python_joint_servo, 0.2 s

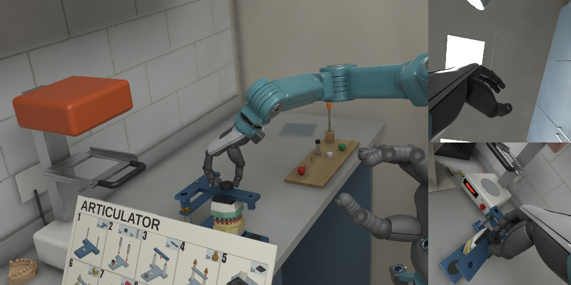R joints 64 65 -58 115 46 -86 68, 496 -354 1071, 0 0 -100, 91 -41 0, 29, tips 14 25 124, 24 69 125, 6 68 125. L joints 0 8 -1 138 6 25 -5, 384 216 1344, 85 -7 52, 53 9 -84, 36, tips 15 -21 124, 24 -72 126, 6 -72 125. Torso joints 387. Base. Camera 548 677 1600, -3 -92 -38, -99 8 -11
right.servo_j([1.120, 1.130, -1.005, 2.007, 0.810, -1.505, 1.191])
right.gripper.move(0.029)
right.move_thumb(0.014, 0.025, 0.124)
right.move_index(0.024, 0.069, 0.125)
right.move_middle(0.006, 0.068, 0.125)
left.servo_j([0.000, 0.148, -0.019, 2.403, 0.100, 0.444, -0.095])
left.gripper.move(0.036)
left.move_thumb(0.015, -0.021, 0.124)
left.move_index(0.024, -0.072, 0.126)
left.move_middle(0.006, -0.072, 0.125)
torso.move(0.387)
base.move(0.000, 0.000, 0.000)

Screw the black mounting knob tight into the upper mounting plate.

right.servo_j([1.116, 1.234, -1.016, 1.978, 0.985, -1.224, 0.808])
right.gripper.move(0.032)
right.move_thumb(0.014, 0.024, 0.124)
right.move_index(0.024, 0.071, 0.125)
right.move_middle(0.006, 0.070, 0.125)
left.servo_j([-0.002, 0.147, -0.019, 2.403, 0.100, 0.444, -0.095])
left.move_middle(0.006, -0.073, 0.124)
